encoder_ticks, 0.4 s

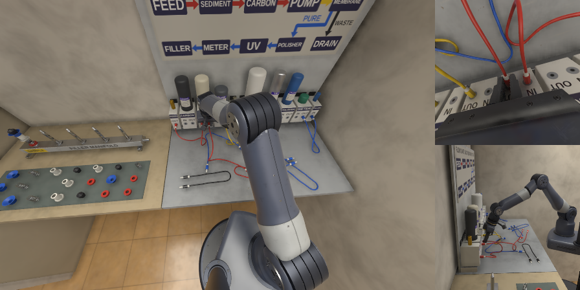R joints -47 54 60 -9 49 24, 514 451 82, 29 15 -95, -46 89 -1, 13. Torso joints 503. Base. Head 23 54. Camera 4 181 679, 54 23 -81, 39 -92 0
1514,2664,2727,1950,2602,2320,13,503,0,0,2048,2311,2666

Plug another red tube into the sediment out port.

1520,2686,2688,1946,2594,2316,0,503,0,0,2048,2309,2665
